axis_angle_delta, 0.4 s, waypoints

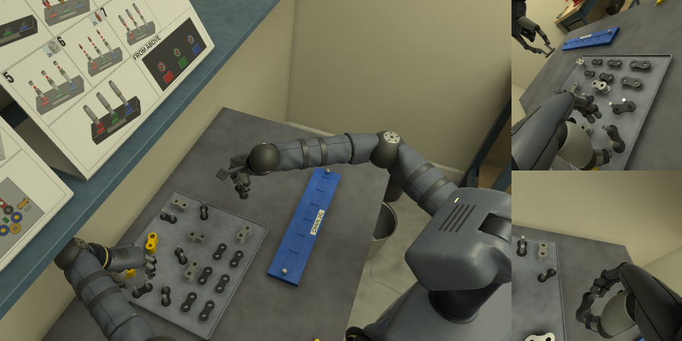R 640 30 166, 0 0 -100, 99 -17 0, 33, tips 15 23 124, 24 69 125, 6 71 125, -10 42 59, -22 41 54. L 595 392 74, 1 0 -100, 6 100 0, 47, tips 15 -16 124, 24 -78 125, 6 -78 125, -10 -40 66, -21 -39 59. Base. Camera 0 452 1056, 55 -40 -74, -59 -81 1

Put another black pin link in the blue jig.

right position: 0.0 0.0 0.0; gripper: 1.8; thumb: 0.1 0.5 -0.1; index: 0.0 -0.2 -0.1; middle: 0.0 -0.3 -0.1; ring: 0.0 0.0 0.1; little: 0.1 0.0 0.0
left position: -0.1 0.2 -3.0; rotation: 0.00 0.76 0.65 0.8; gripper: 4.8; thumb: 0.0 0.0 0.0; index: 0.0 0.0 0.0; middle: 0.0 0.0 0.0; ring: 0.0 0.0 0.0; little: 0.0 0.0 0.0
base: 0.0 0.0 0.0
